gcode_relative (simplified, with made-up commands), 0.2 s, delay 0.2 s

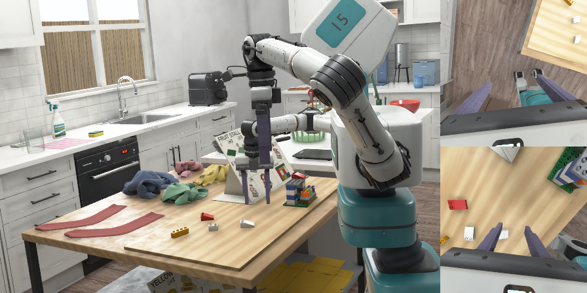R 392 -312 88, -1 0 -100, -100 0 1, 63. L 325 181 371, 0 0 -100, 0 -100 0, 128. Base. Camera 258 1450 657, 14 -97 -20, -99 -12 -8

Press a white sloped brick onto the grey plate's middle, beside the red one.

T1 G91 G1 X9.9 Y13.7 Z-11.9 A-0.1 B-0.1 C1.7 S62.8
